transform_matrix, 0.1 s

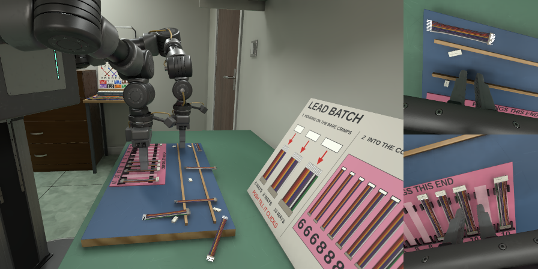R 469 -17 50, 2 1 -100, 31 -95 0, 22. L 528 205 46, 0 0 -100, 30 -95 0, 15. Camera 750 -638 339, -16 95 -28, 98 18 2
right matrix: 0.951 0.309 0.018 0.469 0.308 -0.951 0.008 -0.017 0.019 -0.003 -1.000 0.050; gripper: 0.022
left matrix: 0.953 0.304 0.001 0.528 0.304 -0.953 -0.002 0.205 0.001 0.002 -1.000 0.046; gripper: 0.015

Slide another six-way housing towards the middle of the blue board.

right matrix: 0.951 0.308 0.014 0.487 0.308 -0.951 0.006 -0.070 0.015 -0.001 -1.000 0.060
left matrix: 0.950 0.313 0.001 0.534 0.313 -0.950 -0.002 0.187 0.000 0.002 -1.000 0.054; gripper: 0.019
